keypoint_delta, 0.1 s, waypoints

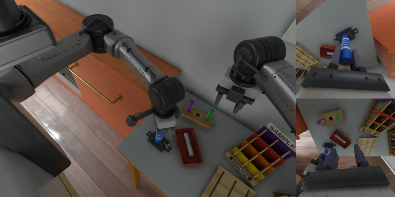R 245 410 309, 0 100 0, 86 0 -51, 45. L 55 525 290, 0 100 0, -19 0 98, 29. Base. Camera 650, 2 79 61, 100 -2 0

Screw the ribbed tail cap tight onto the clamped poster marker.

R501500499498500502498501502 L500499500527500486472500513 B500500500
